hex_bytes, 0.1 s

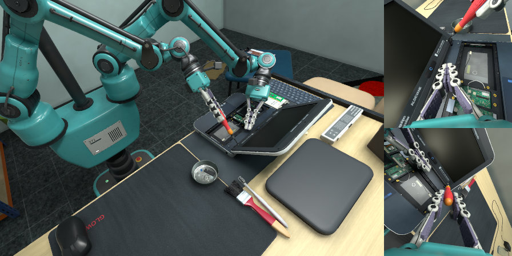R 42 478 517, 46 72 -52, -23 -47 -85, 20. L 152 569 544, -34 57 -75, -91 0 42, 0. Camera 620, -8 71 70, 99 11 0

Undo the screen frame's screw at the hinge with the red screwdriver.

7FC7F37FD80180BAA9FFF800800800800800800FFC
